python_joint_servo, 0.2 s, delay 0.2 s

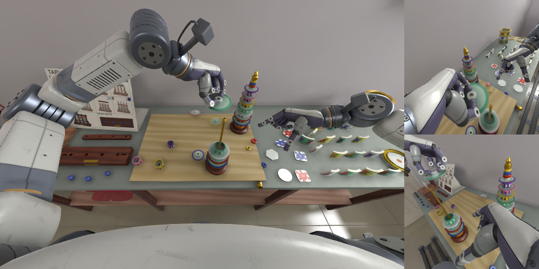R joints 22 86 -26 118 133 -51 0, 405 -237 241, -36 66 -66, 88 47 -1, 70, tips 15 -12 123, 16 101 125, 6 43 74, -10 40 66, -21 39 60. L joints 85 31 -63 116 81 -72 63, 447 -48 344, -24 -40 -89, -85 52 0, 9, tips 17 -30 106, 18 -63 108, 6 -45 63, -10 -42 56, -22 -42 51. Torso joints 674. Base. Head 0 52. Camera 125 0 598, 62 0 -79, 0 -100 0
right.servo_j([0.384, 1.499, -0.451, 2.057, 2.326, -0.893, 0.006])
right.gripper.move(0.070)
right.move_thumb(0.015, -0.012, 0.123)
right.move_index(0.016, 0.101, 0.125)
right.move_middle(0.006, 0.043, 0.074)
right.move_ring(-0.010, 0.040, 0.066)
right.move_little(-0.021, 0.039, 0.060)
left.servo_j([1.483, 0.537, -1.093, 2.027, 1.407, -1.258, 1.093])
left.gripper.move(0.009)
left.move_thumb(0.017, -0.030, 0.106)
left.move_index(0.018, -0.063, 0.108)
left.move_middle(0.006, -0.045, 0.063)
left.move_ring(-0.010, -0.042, 0.056)
left.move_little(-0.022, -0.042, 0.051)
torso.move(0.674)
base.move(0.000, 0.000, 0.000)
head.move(0.002, 0.908)

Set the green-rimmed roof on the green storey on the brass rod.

right.servo_j([0.385, 1.498, -0.451, 2.058, 2.324, -0.893, 0.008])
right.move_thumb(0.015, -0.013, 0.123)
right.move_index(0.016, 0.105, 0.123)
right.move_middle(0.006, 0.044, 0.074)
right.move_little(-0.022, 0.039, 0.060)
left.servo_j([1.476, 0.493, -1.121, 2.140, 1.333, -1.272, 1.247])
left.gripper.move(0.000)
left.move_thumb(0.018, -0.035, 0.103)
left.move_index(0.019, -0.056, 0.104)
left.move_middle(0.006, -0.045, 0.064)
left.move_ring(-0.011, -0.043, 0.056)
head.move(0.003, 0.908)
